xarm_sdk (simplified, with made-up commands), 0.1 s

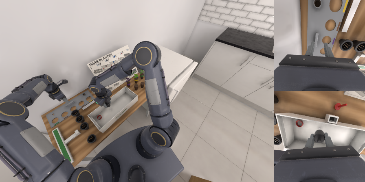R 424 -10 109, 0 0 -100, 53 -85 0, 35. L 631 259 86, -1 -1 -100, -95 -32 1, 34. Base. Camera 38 -36 710, 51 -30 -81, -50 -86 0
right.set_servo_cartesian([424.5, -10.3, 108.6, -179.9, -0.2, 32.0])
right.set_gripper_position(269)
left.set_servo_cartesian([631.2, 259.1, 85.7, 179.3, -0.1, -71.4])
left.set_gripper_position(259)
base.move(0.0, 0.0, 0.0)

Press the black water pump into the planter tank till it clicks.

right.set_servo_cartesian([424.1, -10.1, 106.9, -179.9, -0.3, 32.0])
right.set_gripper_position(194)
left.set_servo_cartesian([640.5, 269.8, 60.6, 180.0, -0.1, -74.9])
base.move(0.1, 0.0, 0.0)
